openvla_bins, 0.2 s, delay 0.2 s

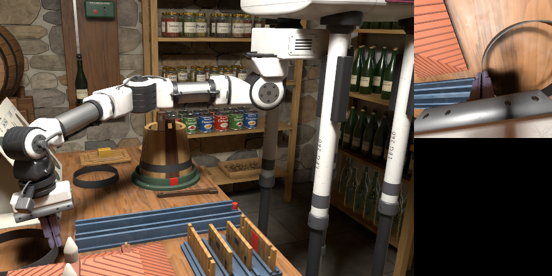R -325 220 802, 11 94 33, -93 21 -29, 2. Base. Camera 502, 2 -96 -29

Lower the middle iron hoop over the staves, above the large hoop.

141 98 154 128 128 128 0 128 128 128
